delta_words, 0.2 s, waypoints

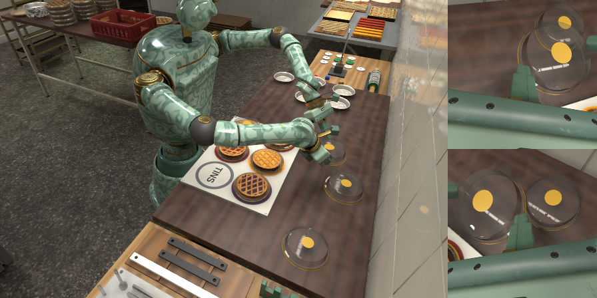R 365 692 729, 62 76 20, 31 -1 -95, 0. L 406 690 866, 41 76 -50, -78 0 -63, 0. Base. Camera 790, 0 66 75, 100 0 0

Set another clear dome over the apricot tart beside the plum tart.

R left 26 down 2 near 34 ccw 4 L left 38 down 2 near 35 ccw 4 open 1 B500500500
